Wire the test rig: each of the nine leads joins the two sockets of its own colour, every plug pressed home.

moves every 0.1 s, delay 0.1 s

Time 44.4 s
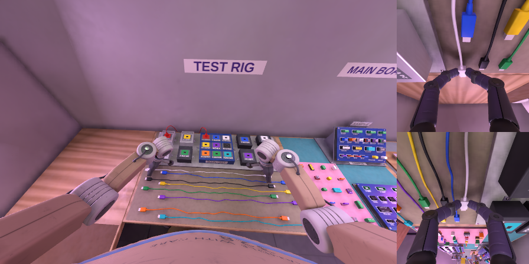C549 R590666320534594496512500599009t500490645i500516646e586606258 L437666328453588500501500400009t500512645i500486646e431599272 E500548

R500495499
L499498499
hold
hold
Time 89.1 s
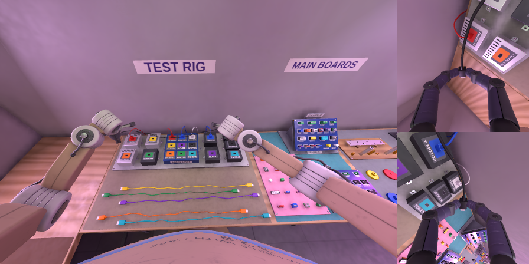C549 R544623367526570566535429561009t500488646i500514647e581588284 L400623360457576549540565435009t500512645i500486646e402593269 E500548

R501478536518508510500t500535476i500450459 L516478539517491493500t500464474i500552454
R502483526516508511500t500538473i500447453 L525482528516492492500
R504489515513507513500t500537473 L534488516514493491500
R505494504510506515500t500535475i500449456e508501498 L543493505511494490500t500466477i500550458
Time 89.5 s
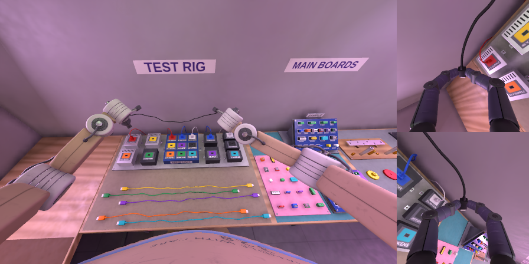C549 R545615379524558578554425539008t500489645i500514646e581583287 L411616373458568560556571458009t500511644i500486646e405587277 E500548

R506497497509506516500t500531481i500453465 L550496498510495490500t500471482i500545466
R507499495509506516500t500525486i500459473 L554498494509494489500t500476487i500540474
R507500494508506516500t500520490i500466480 L554498494509494489500t500482491i500533481
R507499494508506516500t500518492i500469483 L554499494509495489500t500484493i500529484
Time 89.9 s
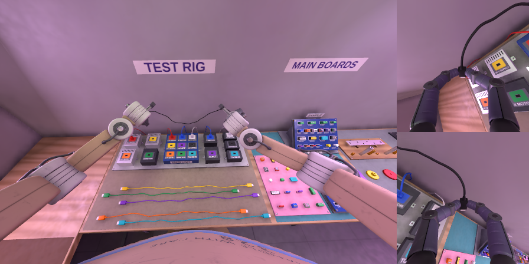C549 R546615379519553583572435526009t500489645i500514647e585585286 L430615373463566565568567471009t500512644i500486646e410586280 E500548

R506499494508505516500 L552499494509495488500
R505501492508505517500 L551500493509495486500
R506502489508504517500 L550501491510495484500
R505503486508503518500t500522489i500467481 L549502488511496481500
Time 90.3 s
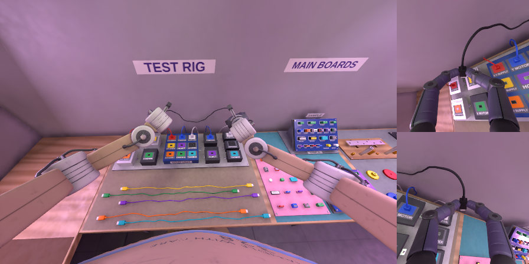C549 R549616376511547588589457512009t500488646i500514647e591590279 L456616370471562573584553488010t500513645i500487646e421585285 E500548

R504504484508503518500t500526486i500462476 L548503486512496478500e513502501
R504505482508503518500t500521489i500467481 L548504486513496477500
R504505482508502518500 L547504486513496477500
R505505484507502517500t500525486i500462476e511509481 L545504487512497479500
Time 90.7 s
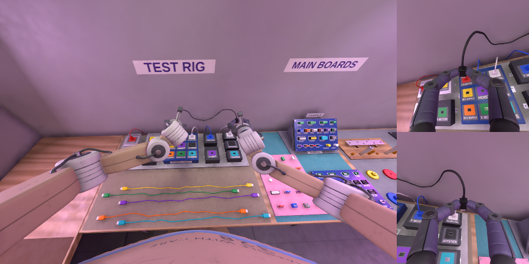C549 R551618370504540592598479505009t500488646i500514647e595595272 L474618366484556581596528500010t500513645i500487646e425585286 E500548

R503504485506501515500t500521489i500467481 L543504488511497481500t500480490i500531483
R502502489505501510500t500519490i500470483 L532502491508498486500
R501501493503501506500 L521500494504499492500t500482491i500528485
L509500497502500496500
